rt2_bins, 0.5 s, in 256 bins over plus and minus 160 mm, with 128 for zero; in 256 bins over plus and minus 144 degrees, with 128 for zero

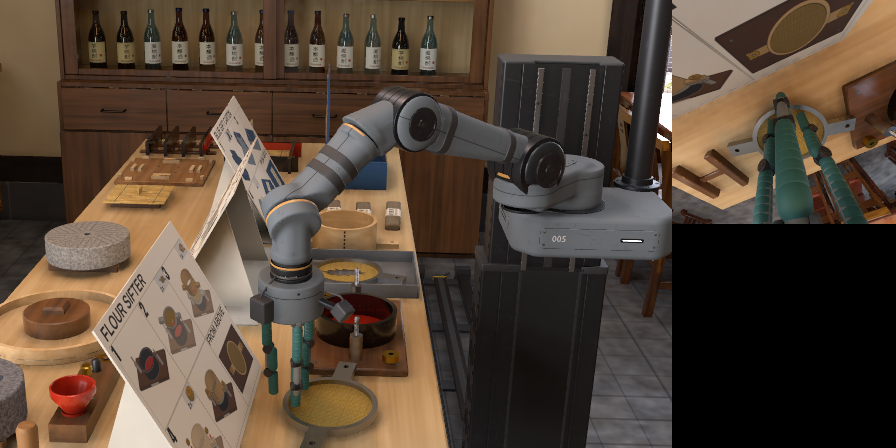R 434 -486 36, -6 0 -100, -95 -31 6, 42. Base. Camera 1772 -397 772, -95 -2 -32, -2 100 2

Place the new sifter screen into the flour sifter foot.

0 128 128 123 128 128 128 172 128 128 128
